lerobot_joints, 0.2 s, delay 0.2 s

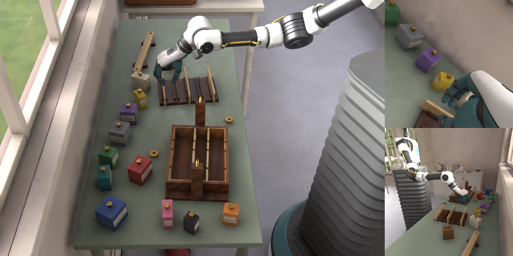R joints 22 35 68 27 -54 8, 533 -537 104, 4 -1 -100, 95 -32 5, 18, tips 15 30 124, 24 63 125, 6 63 125, -10 40 66, -21 40 59. Torso joints 427. Base. Camera 952 576 1030, -30 -65 -70, -91 42 0
{"j1.pos": 22.1, "j2.pos": 34.6, "j3.pos": 68.2, "j4.pos": 26.6, "j5.pos": -54.1, "j6.pos": 7.6, "grip.pos": 19, "thumb_x.pos": 14.6, "thumb_y.pos": 30.2, "thumb_z.pos": 124.1, "index_x.pos": 23.5, "index_y.pos": 63.0, "index_z.pos": 125.3, "middle_x.pos": 6.2, "middle_y.pos": 63.4, "middle_z.pos": 124.8, "ring_x.pos": -9.7, "ring_y.pos": 40.4, "ring_z.pos": 66.1, "little_x.pos": -21.1, "little_y.pos": 39.6, "little_z.pos": 59.0, "t1.pos": 427.1, "forward.pos": 0.0, "left.pos": 0.0, "turn_left.pos": 0.0}

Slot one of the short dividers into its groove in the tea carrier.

{"j1.pos": 22.1, "j2.pos": 34.5, "j3.pos": 68.3, "j4.pos": 26.5, "j5.pos": -54.2, "j6.pos": 7.7, "grip.pos": 19, "thumb_x.pos": 14.7, "thumb_y.pos": 29.7, "thumb_z.pos": 124.1, "index_x.pos": 23.5, "index_y.pos": 63.3, "index_z.pos": 124.7, "middle_x.pos": 6.3, "middle_y.pos": 64.1, "middle_z.pos": 124.9, "ring_x.pos": -9.8, "ring_y.pos": 40.4, "ring_z.pos": 66.3, "little_x.pos": -20.8, "little_y.pos": 39.6, "little_z.pos": 59.0, "t1.pos": 427.2, "forward.pos": 0.2, "left.pos": -50.3, "turn_left.pos": -0.1}
